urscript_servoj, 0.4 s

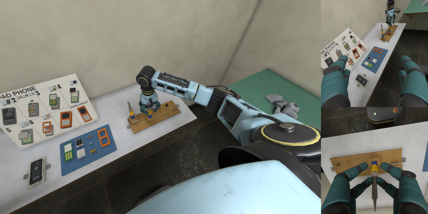R joints 50 34 -56 87 57 -95 -40, 508 -181 152, 1 0 -100, 13 99 0, 27, tips 19 -22 131, 19 22 131, -19 11 128, -19 -11 128. L joints -23 30 64 131 -76 101 -152, 320 367 366, 56 -62 -55, -82 -50 -28, 112, tips 19 66 131, 19 -66 131, -19 -66 131, -19 66 131. Torso joints 811. Base. Head -28 52. Camera 116 -34 704, 54 -29 -79, -48 -88 0
servoj([0.8708, 0.5861, -0.9824, 1.5240, 0.9869, -1.6661, -0.7045]) # right
rq_move(193) # right
set_thumb([0.019, -0.022, 0.131]) # right
set_index([0.019, 0.022, 0.131]) # right
set_middle([-0.019, 0.011, 0.128]) # right
set_ring([-0.019, -0.011, 0.128]) # right
servoj([-0.3959, 0.5175, 1.1217, 2.2785, -1.3302, 1.7647, -2.6555]) # left
rq_move(0) # left
set_thumb([0.019, 0.066, 0.131]) # left
set_index([0.019, -0.066, 0.131]) # left
set_middle([-0.019, -0.066, 0.131]) # left
set_ring([-0.019, 0.066, 0.131]) # left
set_torso([0.811])
set_base([0.000, 0.000, 0.0000])
set_head([-0.4961, 0.9123])

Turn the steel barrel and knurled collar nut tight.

servoj([0.7989, 0.4419, -0.8328, 1.4242, 0.8333, -1.7398, 0.3284]) # right
rq_move(192) # right
set_middle([-0.019, 0.005, 0.126]) # right
set_ring([-0.019, -0.005, 0.126]) # right
servoj([-0.3941, 0.5215, 1.1187, 2.2781, -1.3310, 1.7627, -2.6520]) # left
set_base([0.000, 0.000, 0.0003])
